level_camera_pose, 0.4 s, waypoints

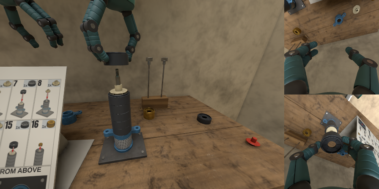R -61 -10 241, -7 100 6, -71 -1 -71, 50, tips 0 -35 145, 12 33 147, -12 33 147. L -311 -51 341, 9 93 37, -98 1 22, 73, tips 0 46 145, 12 -44 146, -12 -45 146. Base. Head -10 20. Camera 281, 0 35 94, 100 0 0
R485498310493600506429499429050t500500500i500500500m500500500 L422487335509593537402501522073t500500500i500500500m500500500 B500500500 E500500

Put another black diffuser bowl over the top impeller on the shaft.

R485511310493600505429499429036t500516496i500488497m500488497
